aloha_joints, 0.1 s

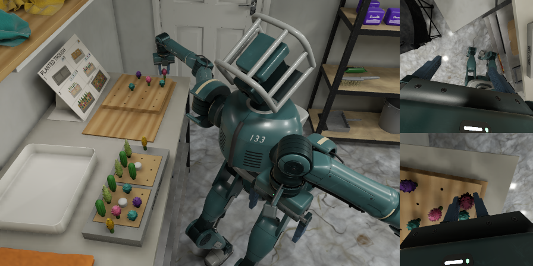R joints 102 137 -80 50 -113 89 -149, -194 -784 90, -9 -15 -98, -86 51 0, 32. L joints 139 59 -96 112 -52 113 -121, 319 260 352, 0 0 -100, 0 -100 0, 110. Torso joints 364. Base. Camera 727 416 960, -54 -53 -66, -71 70 2
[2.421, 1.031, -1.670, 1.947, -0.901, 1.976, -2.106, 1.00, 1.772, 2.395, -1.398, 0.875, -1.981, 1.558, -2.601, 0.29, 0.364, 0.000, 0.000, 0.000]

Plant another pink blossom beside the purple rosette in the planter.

[2.421, 1.032, -1.670, 1.947, -0.901, 1.975, -2.106, 1.00, 1.704, 2.406, -1.294, 0.942, -1.966, 1.650, -2.614, 0.00, 0.364, 0.000, 0.000, 0.000]
